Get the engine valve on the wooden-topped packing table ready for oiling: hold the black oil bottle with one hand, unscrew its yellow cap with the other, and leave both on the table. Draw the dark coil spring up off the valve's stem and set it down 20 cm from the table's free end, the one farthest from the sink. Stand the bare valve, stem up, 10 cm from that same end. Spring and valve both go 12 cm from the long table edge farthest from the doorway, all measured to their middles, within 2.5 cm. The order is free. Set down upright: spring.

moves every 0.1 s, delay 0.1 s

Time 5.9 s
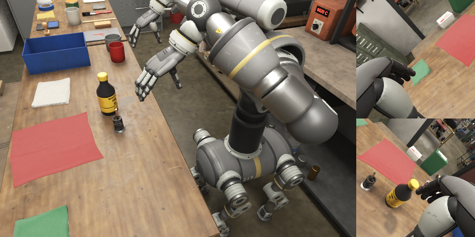C541 R473606471500600500406500467081t513490603i518589604m503590605r489590602l476588586e476580554 L491593378500600500594500533081t513510603i518411604m503411605r489410602l476412586e568589344

hold
R498502500499501500500 L497501504500502500500t500497501i500503501m500504500r500504500l500503501
R496505501497501500500 L493503509500506500500t500493501i500507501m500507500r500507500l500505503
R493508502495502499500 L488506516500511500500t500490501i500510501m500510500r500510500l500507504
R491511502493503499500 L483508522500515500500t500489500i500510500m500511500r500510500l500506503
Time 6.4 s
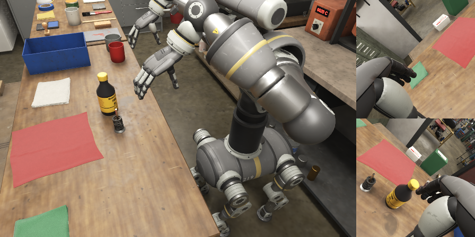C541 R472608471500600496405499469081t513490603i518589604m503590605r489590602l476588586e476582556 L488595382500600500597500524073t513503605i518419606m503417605r490417602l476417588e565589344

R488514502491504499500 L481509525500517500500t500490500i500510500m500511500r500511500l500506503
R487515502490504499500 L480510526500517500500t500494500i500502500m500502500r500506500l500505502
R487516503490504499500 L480510526500518500500t501480499i500510500m500506500r500504500l500505502
R486517503490505499500 L480510526500518500500t500498500i500502500m500502500l500501500
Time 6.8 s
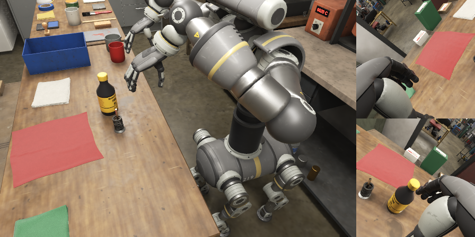C541 R466614471501598481403496475081t513490603i518589604m503590605r489590602l476588586e478590563 L479599393500600500600500498051t513491605i518427606m503426605r490427602l477424592e556590346

R486517503489505499500 L480509526500518500500t500493500i500504500m500504500l500502500e479501506
R486517503489505499500 L479510526500518500500t499507500i500498500m499500500e478501507
R486517503490505499500 L480509526501517501500m500499500e477503508
R486517502490505499500 L480510527501517500500t500506500m500499500l500501500
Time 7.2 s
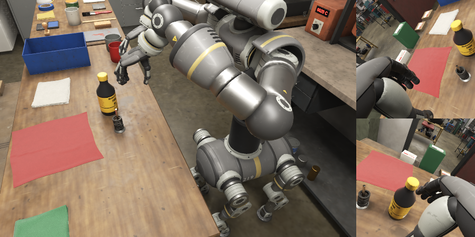C541 R461621472501595468402494482081t513490603i518589604m503590605r489590602l476588586e481596568 L472602404500600500597500474047t513489605i518430606m503429605r490428602l477429593e549591348

R487517502489504500500 L480510526500518500500
R487517503489504500500 L480510526500518500500l499496499
R486517503490505499500 L480509526500517500500
R486518502490505498500 L480510526500517500500
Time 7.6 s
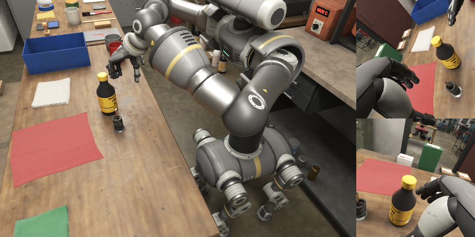C541 R454629473498587451401493491081t513490603i518589604m503590605r489590602l476588586e487604575 L462607417500600500584500446052t513493605i518429606m503428605r490428602l477428593e534594355

R486518502489505499500 L480510526500518500500l500500499
R486517502489505499500 L480510526500518501500l500499499
R486517502489505499500 L480509527500518501500l500500499e475504520
R486517502490505499500 L480510526500518500500l499497499e475504523
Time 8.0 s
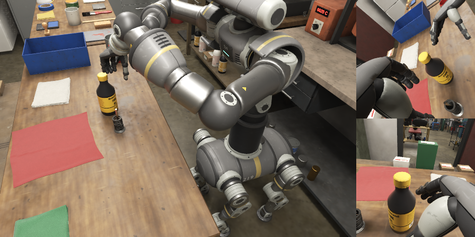C541 R448637473495578438400494500081t513490603i518589604m503590605r489590602l476588586e490609579 L453612429500600500566500425052t513493605i518429606m503428605r490428602l478430593e522597364

R487517502490504499500 L480510526500517500500l500501500e475505525
R487518502489504499500 L480510526500517500500l499496499
R486518503489505499500 L480510526500518500500
R486517503490505499500 L479509526500518500500
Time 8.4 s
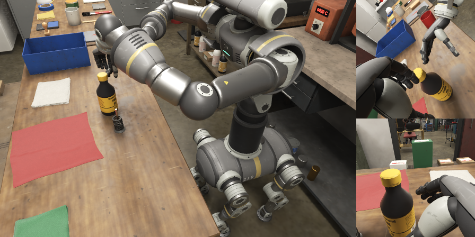C541 R442644474492567427400496507081t513490603i518589604m503590605r489590602l476588586e493613580 L444616440500600500544500410052t513493605i518429606m503428605r490428602l478429593e511599376

R487517502490505499500 L480509526500518500500l500500499
R487517502490505499500 L480510527500518501500l500500499
R488515501491504500500e500508499 L480510526500517501500
R490513501492503500500 L481509524500516500500l499496499
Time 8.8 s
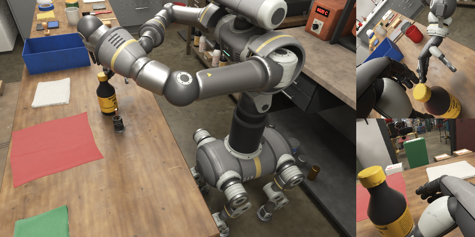C541 R436651475487556418401498514081t513490603i518589604m503590605r489590602l476588586e493617580 L436620452500600500518500402052t513493605i518429606m503428605r490428602l478431593e501601393

R493510501494503499500 L485506519500513500500
R495507501496502499500 L489505514500510500500e492492529
R497504500497501500500 L494503508500506501500l500500499e496492517
hold
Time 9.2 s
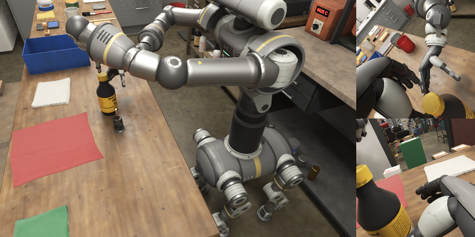C541 R434654475485550415401500517081t513490603i518589604m503590605r489590602l476588586e493619580 L431623459500600500503500400052t513493605i518429606m503428605r490428602l478428593e498599405

L500500500500500500500
Ll499496499
Li500499500l499494499
R499501495 L500503500500501500500t500498500i500500499m500501500r500501500l499496499
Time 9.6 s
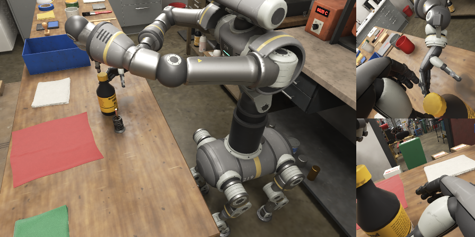C541 R433654475485550415402500517081t513490603i518589604m503590605r489590602l476588586e493620580 L431623459500600500502500400052t513493605i518429606m503428605r490428602l478430593e497598407

R499503488 L500507500500503500500t500493500i500503500m500502500
R497506482 L500512500500505500500t500498500i500501500m500501500e499501503
R496508479 L499514500500507500500t500501500l499499499e499499503
R496507478 L500513499500507500500e499499505
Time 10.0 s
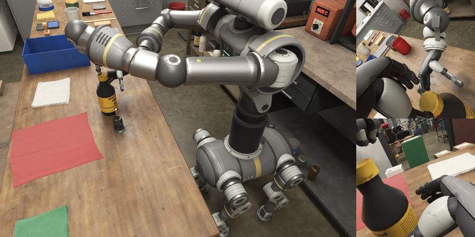C541 R432656469485550415402500517081t513490603i518589604m503590605r489590602l476588586e490622576 L431627459500600500496500400047t513489605i518430605m503429605r490429602l477427592e497599408

R497505478 L500513500500507500500l499500500e499502506
R497504481t500503501i500497501m500496500r500496500l500497501 L500512501500506500500e500502507
R497504484t500505501i500495501m500495500r500495500l500497502 L500511501500504500500l500501500e499502505
R498502490m500495500r500495500 L500506500500503500500
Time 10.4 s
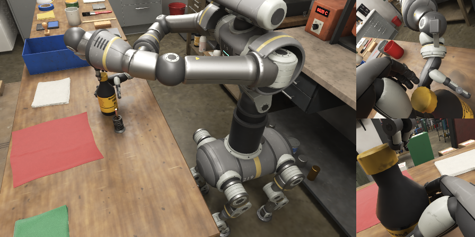C541 R431658460485550415402500517081t513491604i518587605m503587605r490587602l476586587e485627569 L431632459500600500487500401049t513492605i518430605m503429605r490429602l476427592e496599411

R500501496t500505500i500495500m500495500r500495500
Rt500505500i500501500m500495500r500495500l500498501
Rt500505500m500495500r500495500l500496502 Ll500501500
Rt500506500m500495500r500495500 Lt500497500i500504500m500504500r500504500l500504500
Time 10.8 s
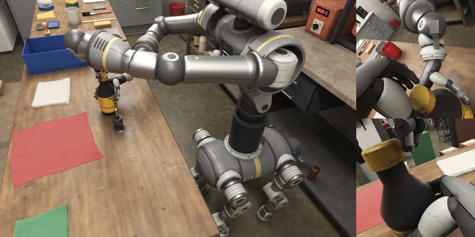C541 R430659458485550415402500517072t513498604i518585605m503581605r490581602l476584588e483628566 L431633459500600500485500401049t513492605i518430605m503429605r490429602l477428592e496599412

Rt500506500m500499500r500495500 Lt500496500i500505500m500505500r500505500l500506500
Rt500510501i500493502m500498500r500498500l501497501 Lt500496500i500505500m500505500r500505500l500505500
Rt501525500i500485503m500494500r500497500 Lt500496500i500505500m500505500r500505500l500505500
Rt502539494i499478502m500489499r500495500 Lt500496500i500505500m500505500r500505500l500506500
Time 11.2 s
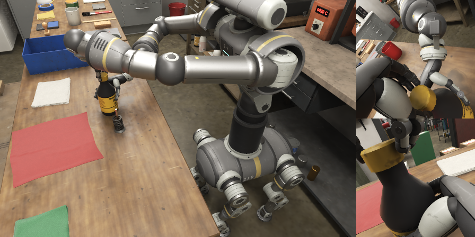C541 R430659458485550415402500517068t513501605i518583606m503579605r490578602l477579590e483628566 L431633459500600500485500401039t513487605i518436605m503435605r490435602l477434592e496599412

Rt502541493i499479502r500494500 Lt500496500i500505500m500505500r500505500l500505500
Rt502541492i500481501m500488499r500493500l500499501 Lt500495500i500505500m500505500r500505500l500505500
Ri500483501 Lt500500499i500501500m500505500r500505500l500505500
Lt500492498i500505499m500502499r500506500
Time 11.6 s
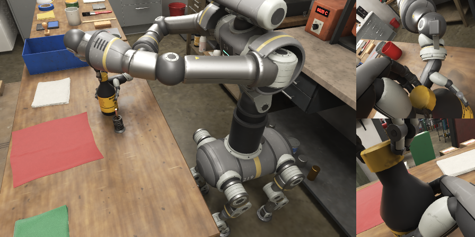C541 R430659458485550415402500517064t513502605i517579606m503579605r489578602l477579590e483628566 L431633459500600500485500401034t513485605i518439606m503440606r490440602l477440592e496599412

Lt502476494i500512497m500505498
Lt504464487i499519494m500509496
L500500499t504463485i499521493m501511496
Lt504463485i499523493m501512496r500501500l500501500
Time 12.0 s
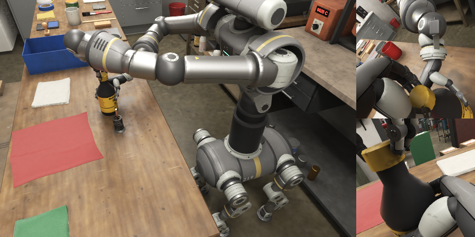C541 R430659458485550415402500517064t513503605i517579606m503579605r489578602l477578591e483628566 L431633459500600500485500401030t513482604i517439605m503440605r490445602l477443592e496599411

Ll500502500
Lt504464485i499523492m500513496r500501500
hold
hold
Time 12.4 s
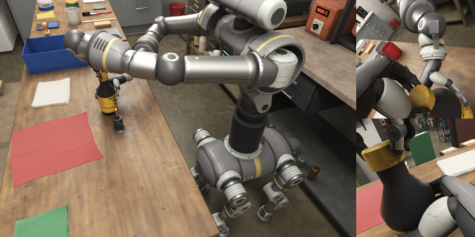C541 R430659458485550415402500517064t513503605i517579606m503579605r489578602l477578591e483628566 L431633459500600500485500401030t511482604i517439606m502440605r490446602l477445592e496599411

R500500500 L500500500500490500500
L500500500500478500500
L500500499500465500500
Rt500540492 L499500500500456500500t509464485i500522493m501514495e516487458
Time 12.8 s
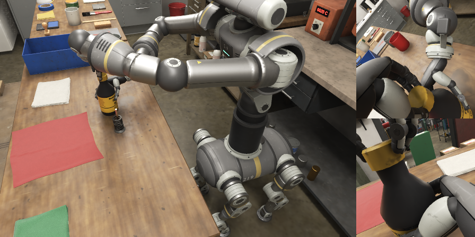C541 R430659458486550414401500517064t514503605i517580606m503579605r489578602l477578591e483628566 L431633459500600500515500401029t505482604i518441605m503439606r490446602l477445592e499600400

L499500500500454500500e516473467
L499500499500456500500t516464485i498520493r500506498
L499500499500457500500
L499500499500458500500e508463503
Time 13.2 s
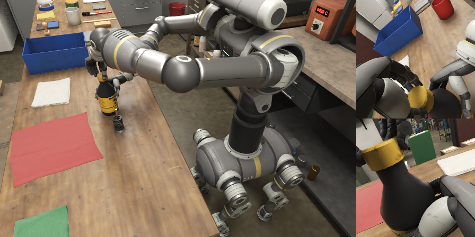C541 R431659458486550414401500517064t513503605i517579606m503579605r489578602l477578591e483628566 L431633459500600500567500426030t510482604i518440605m503439605r490449601l477445592e504591391

L500500500500459500500t507470489i499519494m501511496r500499500
L500500501500458500500t503475492i500518495m501509497r500497501e501475517
L500500500500456500500t501473491i500519495m501509497r500498501e496490519
L500500500501453500500t501469489i500521494m501510497r500501500
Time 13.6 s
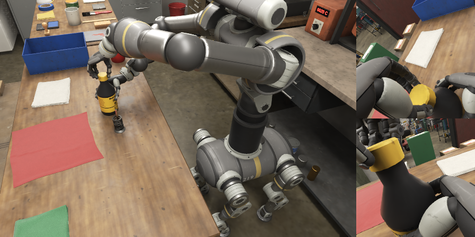C541 R431659458485550415401500517064t512503604i517579606m503579605r489578602l477578591e483628566 L431633459500600499598500479030t517482604i517439605m502440605r490449601l477445592e506577394

L500500501501450500500t501466486i500523493m501511496
L499500501500448500500t502464485i500524492m501512495r500501500e488501540
L499500500500448500500t502465485r500499500e483521537
L499500500500448500500e482537536
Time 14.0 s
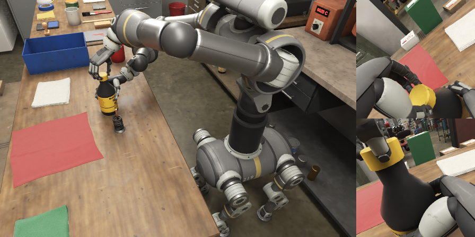C541 R430659458485550415402500517064t512503604i517579606m503579605r489578602l477578591e483628566 L431633459500600500585500552029t515482604i519439606m502440605r490450601l477445592e502576408

Ri501484501m500487499r501492501 L500500499500447500500
L501500500500451500500r500501500
L501500500499458500500
L500500499499471500500t501481495i498512497m501507498
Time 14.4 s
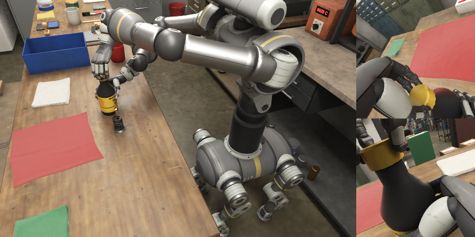C541 R430659458485550415402500517063t512503604i518579606m504579605r490579602l477578591e483628566 L431633459500600500527500596029t514482604i519439605m502440605r490449601l477445592e497588426

L500500499500487500500t500501500i500501500m500501500r500499500
L500500499i500499500m500499500r500498500l500499500
Lr500498500
Lt500499500i500499500m500499500r500498500l500498500
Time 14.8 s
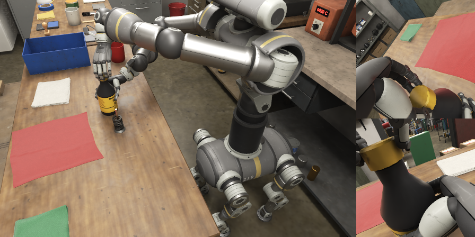C541 R430659458485550415402500517063t512503604i518579606m504579605r490579602l477578591e483628566 L431633459500600500508500600034t514485604i519438606m503438605r490448601l477444592e497591436

Lt500500499i500499500m500499500r500498500l500498500
Lt500504500i500495500m500496500r500494500l500494500
Lt500508500i499492500m500492500r500487501l500488500
Lt499507500r500486501
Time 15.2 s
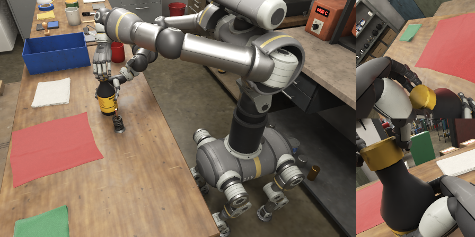C541 R430659458485550415402500517063t513503604i518579606m504579605r490579602l477578591e483628566 L431633459500600500508500600042t514488604i519433606m503434606r489441602l477437592e497591436

Lt499503500i499497500m501496500
Lt499499500i499501500m501500500r500495500l500496500
hold
hold
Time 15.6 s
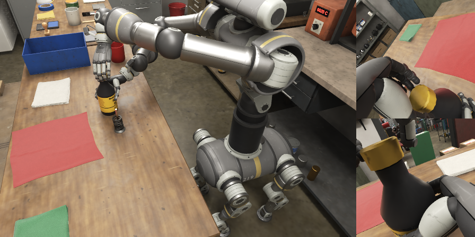C541 R430659458485550415402500517063t512503604i518579606m504579605r490579602l477578591e483628566 L431633459500600500508500600048t513491604i518431606m503431605r489432602l477430592e497591436

hold
L500500500500506500500
Rt502539492i499485501r500493500 L500500500500516500500
L500500499500529500500
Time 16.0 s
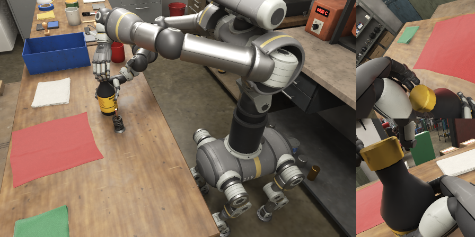C541 R430659458485550415402500517063t512503604i518579606m504579605r490579602l477578591e483628566 L430633459500600500515500599046t513490604i518431606m503431606r489431602l477429592e497590435

L500501499500541500500
L501500500500549500500e504498448
L501499500500551500500
L500500500500551500500
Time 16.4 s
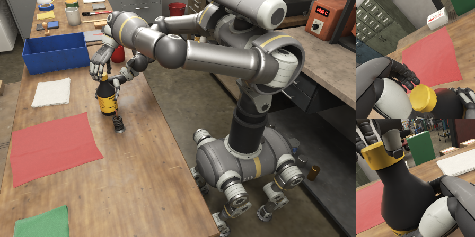C541 R430659458485550415402500517063t513504604i517579606m503580605r489579602l477578591e483628566 L431633459500600500578501563046t513490604i518431606m504431606r489431602l477429592e498588410

L500501500500551499500e511505457
L500501500500551499500
L501500500501551499500
L500501500501550500500e508515475
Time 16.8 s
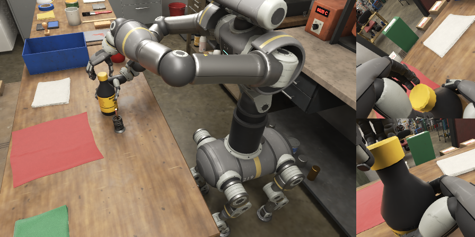C541 R430659458485550415402500517063t513504604i517579606m503580605r489579602l477578591e483628566 L431633459500600500600500499046t513490604i518431606m504431606r489431602l477429592e501590397

Rr501492501 L499500500500547500500
L500499500500545500500
L500501500500545500500
L499501499500545501500
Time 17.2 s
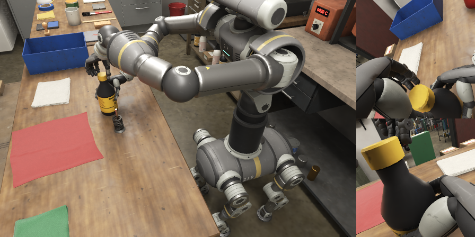C541 R430659458485550415402500517063t513503604i517579606m503580605r490579602l477578591e483628566 L431633459501600500575500434046t513490604i518431606m504431606r489431602l477429592e504597389

L500500500500546501500
L500500501500547500500t500498501m500501500r500501500
L500501501500544500500t500495501i500504500m500505500r500504500l500504500
L500501501499539500500t500495500i500505500m500505500r500505500l500505500e488488544
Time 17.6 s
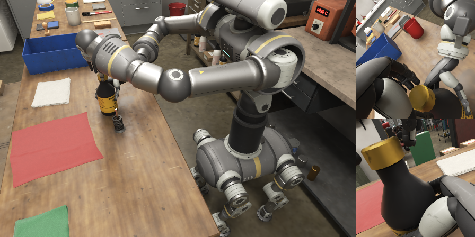C541 R430659458485550415402500517063t513503604i517579606m503579605r490579602l477578591e483628566 L431633459501600501509501400043t513488605i518432606m504433606r489432602l477430592e498604403

L500500500499526501500t500496500i500505500m500505500r500505500
L500498499500511501500t500495500i500506500m500505500r500505500l500504500e498490514
L500500498t500500499i500506500m500505500r500505500l500505500
Li500507500m500503500r500505500
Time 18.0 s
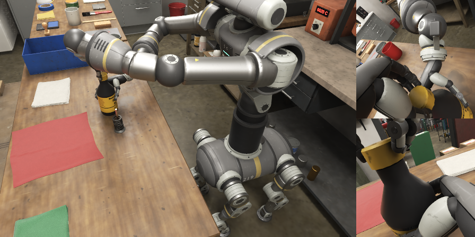C541 R430659458485550415402500517063t513503604i517579606m503579605r490579602l477578591e483628566 L431633459500600501484501401034t513485605i518439606m503438606r489439602l477436592e496600412

R500500500 Lt500489498i500506499m500503499r500506500l500506500
Lt502473493i499511497m500505498l500505500
Lt503461485i499518493m500509496
L500500500t503463485i499521493m500511496
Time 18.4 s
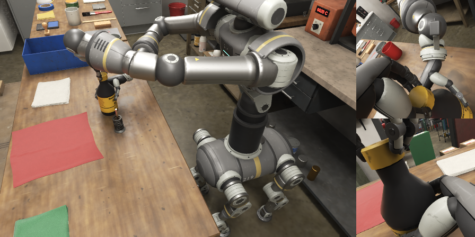C541 R430659458485550415402500517063t513503604i517579606m503579605r490579602l477578591e483628566 L431633459500600500485500401031t514482604i518439606m503438606r489444602l477442592e496600412

Li499523492m501514495r500501500l500502500
R500500500500501500500 L500500501500491500500e503497485
L499500500500478500500t502470488i500521493m501513496r500501500
R501500499500502500500t500539492i501486501r500493500 L500500499500466500500t503470489i500520494m500512496
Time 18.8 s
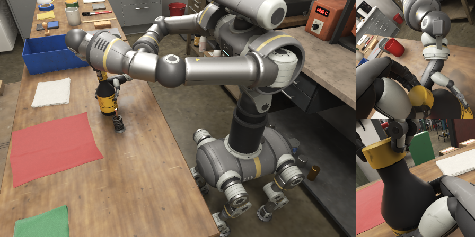C541 R430659458484550415402500518063t514504604i517579606m503579605r490579602l477578591e483628566 L431633459500600500500500400030t513481604i517439605m503438605r490445602l477444592e498599405

R501500500500503500500 L500500500500457500500
R501500500500504501500 L500500500500454500500t503468487i499521493m500513496e516478466
R500500500500505501500 L500500500501456500500
R500500500500505500500 L500500500501459500500e511466491
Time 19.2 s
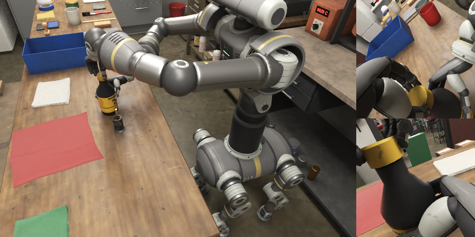C541 R430659458479550416403500524063t514504604i518579606m503580605r489579602l477578591e483630565 L431633459500600499561500421029t513481604i517439605m502438605r489446602l477444592e504592391

R500500500500505500500 L499500500501459500500
R500500501500506500500 L500500500500459500500
R500500501500506500500 L500501500500457500500e500479515
R500500500500506500500 L499501500500455500500e495491519
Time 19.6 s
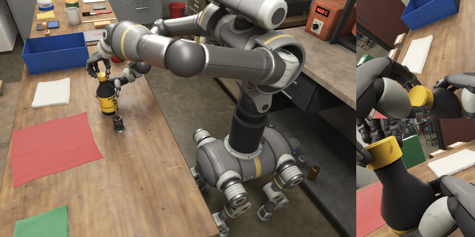C541 R430659458473550418405500532063t512504604i518579606m503580605r489579602l477578591e482631563 L431632459500600500596500471029t513481604i517439605m502438605r489446602l477444592e506579394

R500501500500506500500 L499501500501453500500t504467486i500522493
R500501500500506500500e496502494 L499501500501450500500t504465485i500523493m501514496
R500501500500506500500 L499500500500448500500e488500540
R500501500500505500500 L499500500500448500500m501514495e484520538
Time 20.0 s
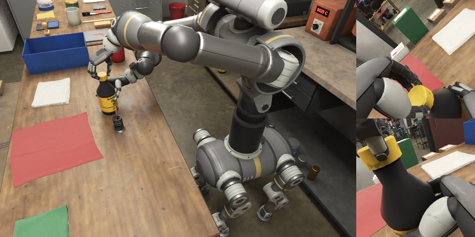C541 R430659458466550420408500539063t512504604i518579606m504580605r490579602l477578591e481632561 L431632459500600500594500534029t513481604i519439606m503438606r489446602l477444592e503576403

R500501499499504500500 L500500500500449500500e482536537
R500501499499503500500 L501501499500449499500
L501501499500452499500
L501500500499458500500
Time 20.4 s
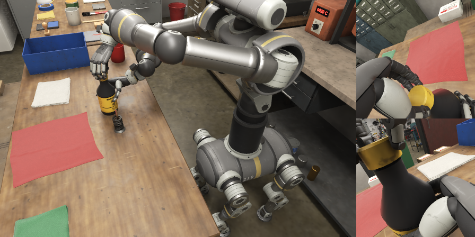C541 R430659458462550422410500544063t512504604i518579606m504580605r490579602l477578591e480633559 L430632459500600501543499590029t512481604i520440606m504438606r489446602l477444592e497587421

L501499500499470500500
L500497500500485500500
R499501500500500499500 L500495499
hold
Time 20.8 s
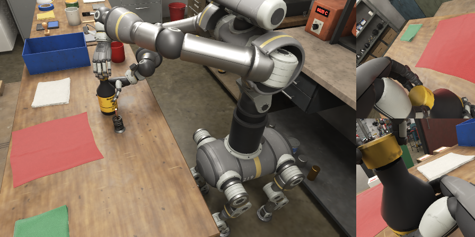C541 R430659458462550422410500544063t512504604i518579606m504580605r490579602l477578591e480633559 L431631459500600500507500600029t512481604i520440606m504438606r489446602l477444592e497591437

R500500499
Lt506465485
hold
Rt501532496i500490502m499488500r501492501 L501496499500501500500t505470489i497519494m500513496
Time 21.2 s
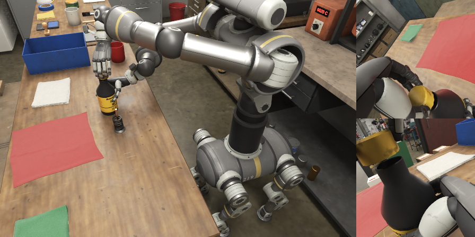C541 R430659458462550422410500544063t512504604i518579606m504580605r489579602l477578591e480633559 L431631459500600500508500600029t513481604i520440606m503438605r489446602l477444592e497590436

Rt501527497i500493501m499489500r501493501 L504489498500502500500t503475492i497517495m500511497
Rt501523498i500494501m499490500 L510487495500505500500t503478493i498515496m501510497e500493477
Rt500520499i500494501r500495500 L519493491500510500500t502480494i499514496m501508497e500493458
Rt500513500i500497501m500494500r500497500 L526500487500514500500t501482495i500512497e503490449
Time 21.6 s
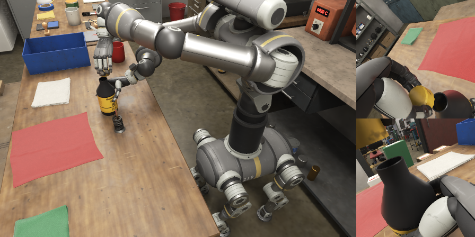C541 R430659458462550422410500544064t513503604i517581606m503580605r490579602l477578591e480633559 L435627457500600500516500599030t515482604i517439606m503439605r489446602l477444592e497587426

Rt500503500i500499500m500499500r500499500 L530506486500516500500t500483496m500507498e507492449
Rt500501500i501500500m500501500r500501500 L531510487500518499500e509494453
Rt500501500i500501500m500501500l500501500 L530517488500518499500t499483496i499511497m501506498e511492459
Rt500501500m500501500r500501500l500502499 L528522487500518499500t500483496e513486465
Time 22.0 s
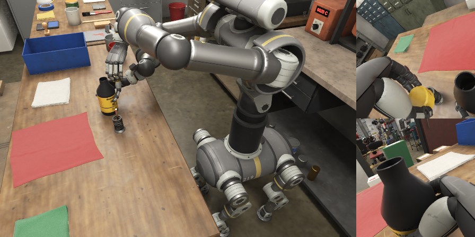C541 R430659458462550422410500544068t513501604i518582605m503581605r489580602l477578591e480633559 L448631451499600500541501591031t514483604i518440605m503439605r489446602l477444592e500584405

Rt500500501i500501500m500501500r500502500 L527523488500518499500i499510498e514488469
Rt500497500i500503500m500504500r500504500l500504498 L527524488500517499500t501484496e512498470
Rt500491500i500506499m500507500r500506500l500506497 L526525488500517500500e511506470
R501499503t500487498i500505499m500507500r500506500l499510495 L525527489500518499500t500484497m500506499e511509471
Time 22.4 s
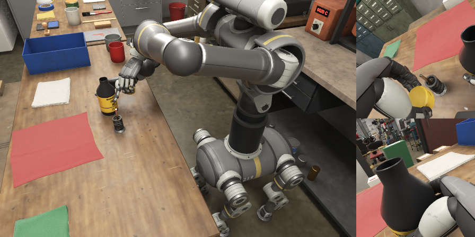C541 R430659458462550422410500544077t513497605i517588605m503586605r489585602l478579590e480633559 L460642445499600500564501577031t514483604i517440605m504439605r489446602l477444592e506582391

R506495512i500503499r500505500 L522527490501518499500i500510498e511510475
R511491523t500497499i500501500r500503500l499507496 L518528492500517500500
R514488529i501500500 L513531495500517500500e507520481
R515484532 L508534497500517500500e505524483
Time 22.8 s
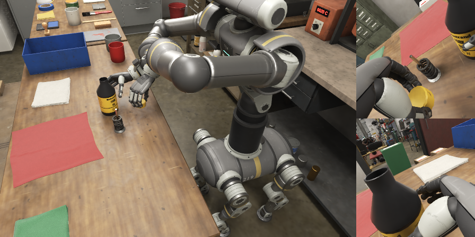C541 R434656465462550422410500544081t512488603i517590604m503590605r489590602l477585587e483631565 L467653441500600500580500560031t513483605i518440606m503439606r489446602l477444592e509586383

R515477532i500499500 L504535498500517500500
R514469530 L501532499500516500500
R512462527 L500526500500512500500
R511462523 L500520500500508500500
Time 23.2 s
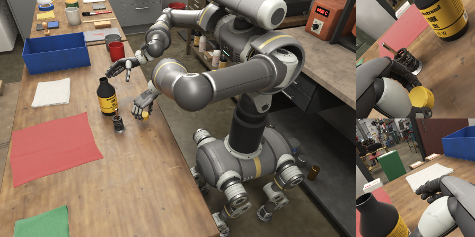C541 R441642480462550422410500544081t513489603i518589604m503590605r489590602l477585587e494619581 L469669441500600500593500536031t513483605i518440606m503439606r489446602l477444592e511597377

R508470517 L500514500500504500500
R505481510 L500510500
R502491504 L499506500
hold
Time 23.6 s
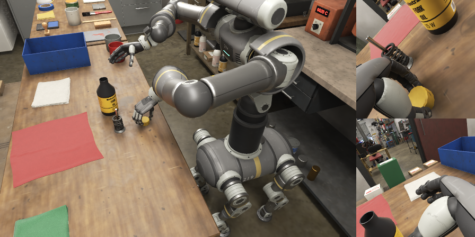C541 R444633485462550422410500544081t513489603i518589604m503590605r489590602l477586587e499613585 L469673441500600500594500533031t513483605i518440606m503439606r489446602l477444592e511600377

hold
Rl499502499 Lt501485497i499509498
R500500500 Lt501493499i500504499m500503499
Lt500501500i501500500m500500501
Li500499500m500499500r500499500l500499500
